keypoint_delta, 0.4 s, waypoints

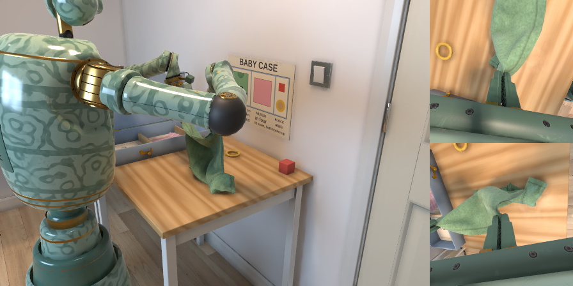R -2 372 1094, -8 93 36, 56 34 -75, 3. L -115 376 1247, 25 96 -13, -78 12 -61, 4. Base. Camera 592, 0 36 93, 100 0 0

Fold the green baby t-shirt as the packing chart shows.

R510459498494496507489495514 L498459507520496502513495496 B500500500
